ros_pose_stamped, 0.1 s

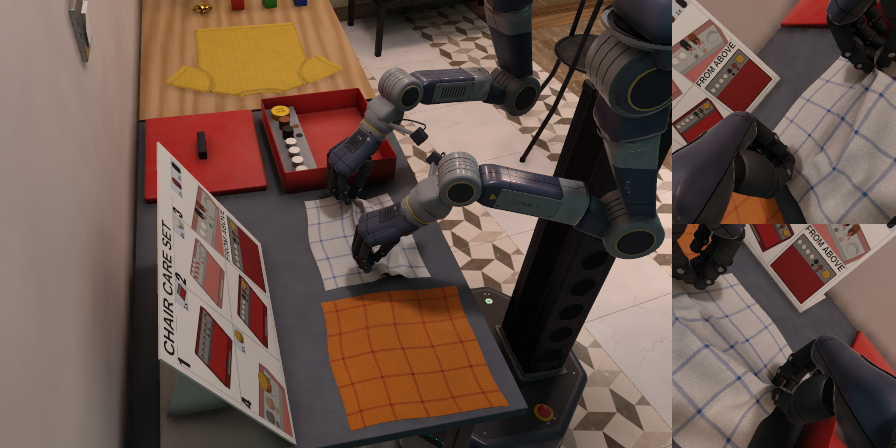R 389 -78 813, 2 0 -100, 93 37 1, 0, tips 17 41 122, 23 56 126, 4 56 126, -13 50 122, -27 51 109. L 381 103 818, 3 0 -100, -96 28 -3, 0, tips 15 -45 121, 20 -54 126, 4 -54 125, -13 -58 122, -29 -59 110. Base. Camera 631 851 1633, -16 -71 -69, -98 20 3
right_pose: {position: {x: 0.3889, y: -0.0779, z: 0.8133}, orientation: {x: 0.560, y: 0.828, z: 0.004, w: 0.007}}
right_gripper: {position: 0.0000}
right_thumb: {thumb_x: 0.0167, thumb_y: 0.0412, thumb_z: 0.1225}
right_index: {index_x: 0.0227, index_y: 0.0559, index_z: 0.1256}
right_middle: {middle_x: 0.0044, middle_y: 0.0560, middle_z: 0.1255}
right_ring: {ring_x: -0.0125, ring_y: 0.0496, ring_z: 0.1220}
right_little: {little_x: -0.0273, little_y: 0.0513, little_z: 0.1093}
left_pose: {position: {x: 0.3814, y: 0.1030, z: 0.8184}, orientation: {x: -0.599, y: 0.801, z: -0.008, w: 0.013}}
left_gripper: {position: 0.0000}
left_thumb: {thumb_x: 0.0148, thumb_y: -0.0450, thumb_z: 0.1213}
left_index: {index_x: 0.0200, index_y: -0.0543, index_z: 0.1261}
left_middle: {middle_x: 0.0038, middle_y: -0.0538, middle_z: 0.1246}
left_ring: {ring_x: -0.0129, ring_y: -0.0576, ring_z: 0.1222}
left_little: {little_x: -0.0287, little_y: -0.0594, little_z: 0.1102}
base: {forward: 0.0000, left: 0.0000, turn_left: 0.000}

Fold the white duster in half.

right_pose: {position: {x: 0.3892, y: -0.0785, z: 0.8084}, orientation: {x: 0.561, y: 0.828, z: 0.005, w: 0.008}}
right_thumb: {thumb_x: 0.0180, thumb_y: 0.0607, thumb_z: 0.1138}
right_index: {index_x: 0.0203, index_y: 0.0415, index_z: 0.1198}
right_middle: {middle_x: 0.0044, middle_y: 0.0491, middle_z: 0.1221}
right_ring: {ring_x: -0.0125, ring_y: 0.0501, ring_z: 0.1219}
right_little: {little_x: -0.0274, little_y: 0.0512, little_z: 0.1093}
left_pose: {position: {x: 0.3814, y: 0.1023, z: 0.8176}, orientation: {x: -0.599, y: 0.801, z: -0.009, w: 0.015}}
left_gripper: {position: 0.0399}
left_thumb: {thumb_x: 0.0146, thumb_y: -0.0176, thumb_z: 0.1233}
left_index: {index_x: 0.0214, index_y: -0.0758, index_z: 0.1261}
left_middle: {middle_x: 0.0032, middle_y: -0.0718, middle_z: 0.1259}
left_ring: {ring_x: -0.0124, ring_y: -0.0731, ring_z: 0.1215}
left_little: {little_x: -0.0283, little_y: -0.0735, little_z: 0.1098}
base: {forward: 0.0000, left: -0.0001, turn_left: 0.000}
